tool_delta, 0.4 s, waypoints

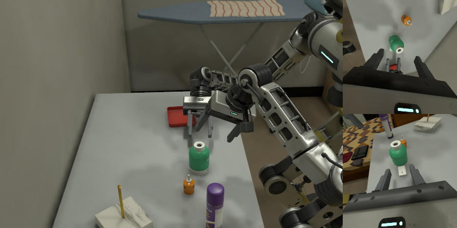R 67 698 956, -7 47 -88, -100 0 8, 50. L 97 600 826, -39 89 25, -92 -40 1, 83. Base. Camera 769, -2 55 84, 100 3 0

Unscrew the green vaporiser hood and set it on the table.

R500500500500500500500 L486511514521503578500 B500500500
